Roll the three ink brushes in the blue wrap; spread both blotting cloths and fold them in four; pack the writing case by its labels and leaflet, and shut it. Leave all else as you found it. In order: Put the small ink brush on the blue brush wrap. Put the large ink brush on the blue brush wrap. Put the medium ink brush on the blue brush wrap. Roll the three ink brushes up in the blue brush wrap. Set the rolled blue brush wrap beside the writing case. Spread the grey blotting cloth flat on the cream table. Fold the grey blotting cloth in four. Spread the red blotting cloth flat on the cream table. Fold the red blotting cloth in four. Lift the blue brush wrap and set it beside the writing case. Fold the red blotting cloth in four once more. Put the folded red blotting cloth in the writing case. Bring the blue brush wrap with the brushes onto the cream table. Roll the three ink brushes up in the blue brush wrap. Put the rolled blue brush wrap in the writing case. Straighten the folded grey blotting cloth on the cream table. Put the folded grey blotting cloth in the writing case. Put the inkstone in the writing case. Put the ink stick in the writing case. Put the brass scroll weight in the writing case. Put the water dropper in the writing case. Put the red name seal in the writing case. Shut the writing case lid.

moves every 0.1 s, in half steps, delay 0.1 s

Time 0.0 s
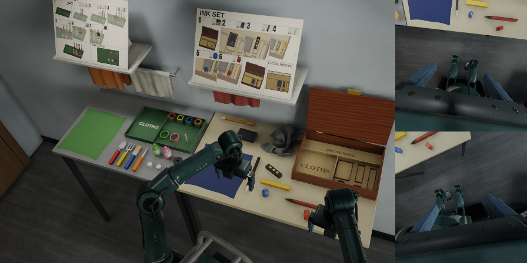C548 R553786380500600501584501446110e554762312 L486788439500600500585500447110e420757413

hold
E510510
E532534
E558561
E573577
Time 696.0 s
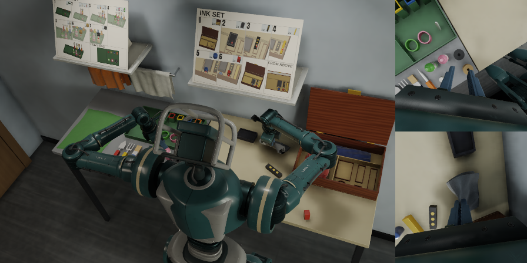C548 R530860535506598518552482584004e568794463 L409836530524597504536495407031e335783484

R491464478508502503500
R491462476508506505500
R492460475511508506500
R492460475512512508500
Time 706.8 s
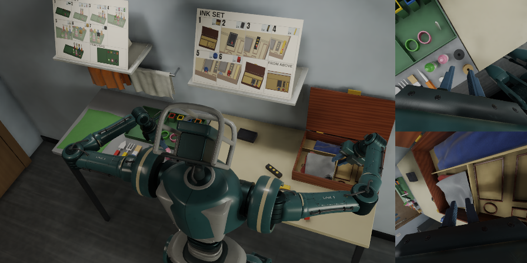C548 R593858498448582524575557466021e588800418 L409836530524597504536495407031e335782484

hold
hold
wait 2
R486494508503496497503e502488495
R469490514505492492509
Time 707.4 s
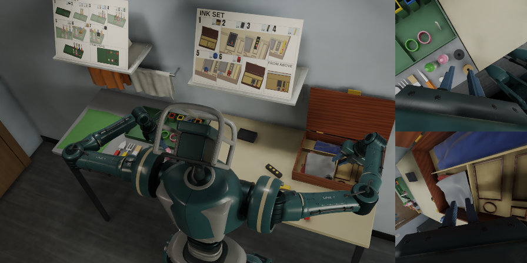C548 R593858498448582524575557466021e588799418 L409836530524597504536495407031e335782484

R457484521506490489500
R451484523506488487506
R447482525508486486500
R444482526508484486504
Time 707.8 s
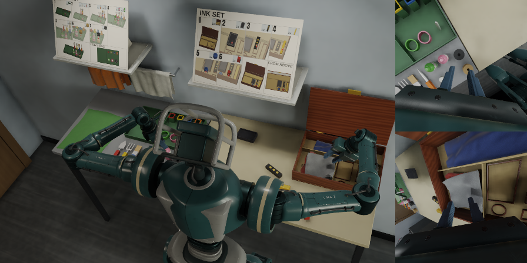C548 R583855503453585523582552475036e588797418 L409836530524597504536495407031e335783484

R444486526508482486500
R444492528508482486504
R449498529508482488500
R451500530508480488504
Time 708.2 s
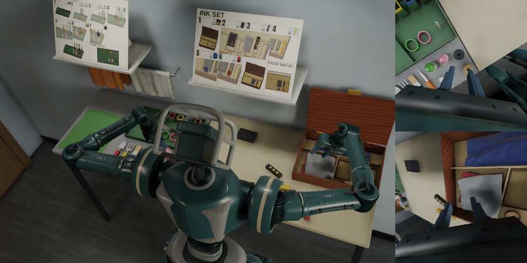C548 R572852508459588523589544488044e588798421 L409836530524597504536495407031e335783484

R454504531508478488500
R454506531508476486503
R455508533508476486500e491498542
R454510535508474488504
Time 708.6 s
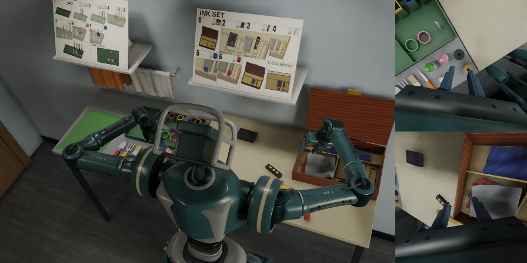C548 R562853515464591521593536506051e586798429 L409836530524597504536495407031e335782484

R457510538508474488500
R457512538508474488503
R458512540508472488500
R455512539508472488500
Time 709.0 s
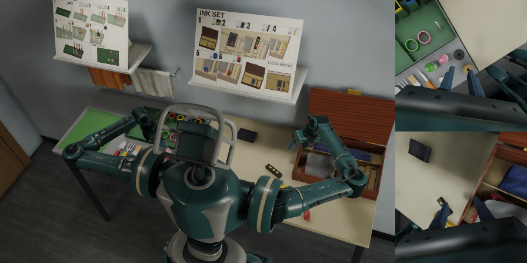C548 R553855523468592520593527526058e583800438 L409836530524597504536495407031e335782484

R455512539508474488500
R455510539506474489505
R457510538505474492500
R455510539505476492503
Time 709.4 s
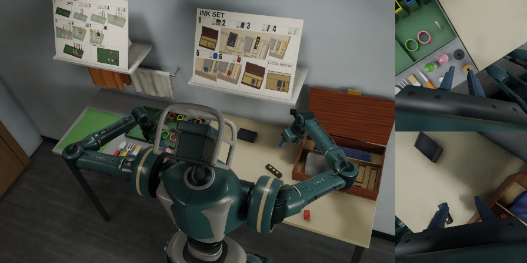C548 R544858531471594518588518545063e577801449 L409836530524597504536495407031e335782484

R454510542506476489500
R452508542506474489503
R455510543505474490500
R455510543505474492500e456492554
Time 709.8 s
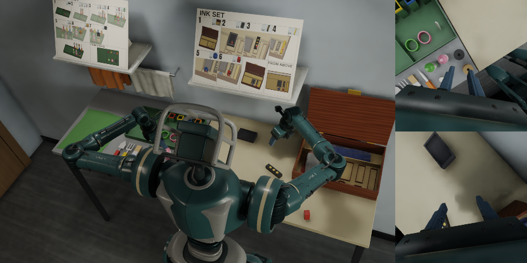C548 R534860539475595517579510561069e569802459 L409836530524597504536495407031e335782484

R455508543505474492500e454496548
R454508542505476492504e452496547
R453510540503478492500
R456510541504480494500
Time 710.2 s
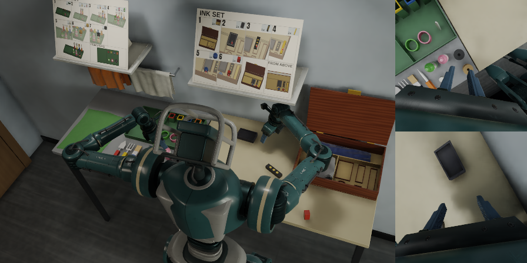C548 R524862548478596515567504574073e559801470 L409836530524597504536495407031e335782484

R456512536503480497500
R457512534503484497500
R455514533503486497500
R455516533502488499500
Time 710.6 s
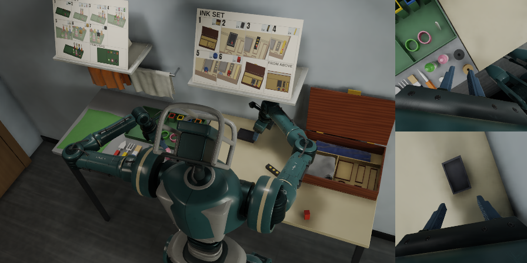C548 R515864556478597514557500582073e547802477 L409836530524597504536495407031e335782484

R455518533502488499500
R458518529500490500500
R464516523500492500500
R472514517500494500500
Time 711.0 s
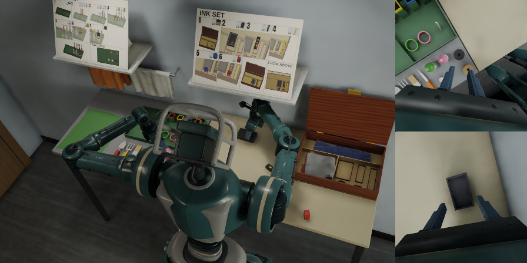C548 R506868562477597512549500587073e532802483 L409836530524597504536495407031e335782484

R487508510
R495502504
hold
hold
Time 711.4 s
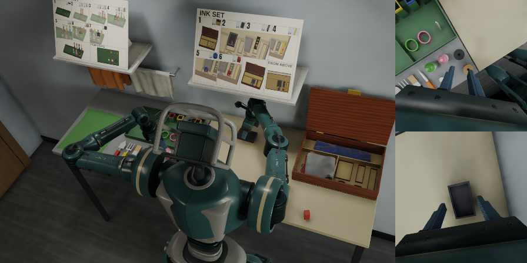C548 R504869564477597512548500588073e527802484 L410836530524597504536495407031e335782484

R500508500
R501516502500500500497
R499522503
R499522503
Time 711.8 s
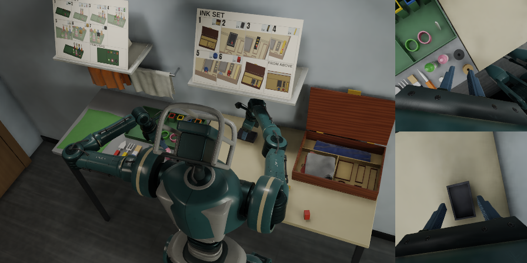C548 R504871564477597512548500588073e524803484 L409836530524597504536495407031e335782484

R497520503
R499516503500498500496
hold
hold
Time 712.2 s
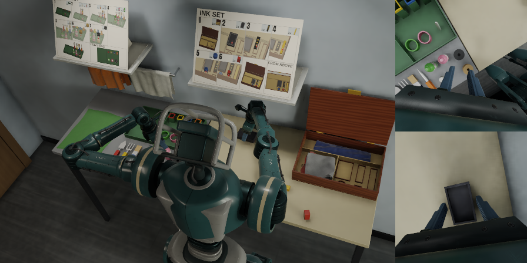C548 R503875564477597512547500588068e517803485 L409836530524597504536495407031e335782484

hold
hold
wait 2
R500500500500500500460
R500500500500500500460
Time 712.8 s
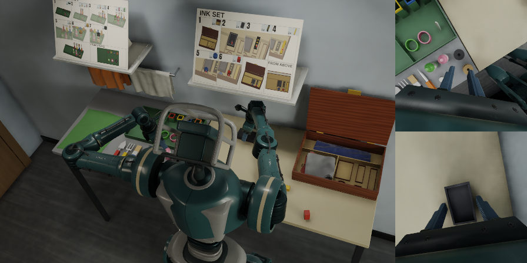C548 R503875564477597512547500588068e517803485 L409836530524597504536495407031e335782484

R500500500500500500460
R500500500500500500460
R500500500500500500490
R500500500500500500490
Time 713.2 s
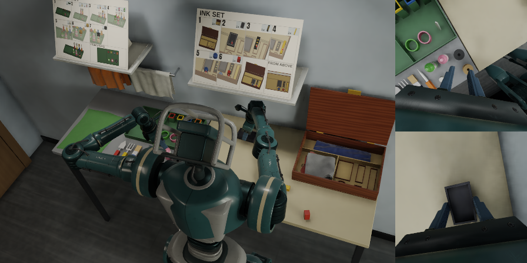C548 R503875564477597512547500588056e517803485 L409836530524597504536495407031e335782484

R500500500500500500490
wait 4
R502494499
R505486496
R506478493
R505474492500502500500
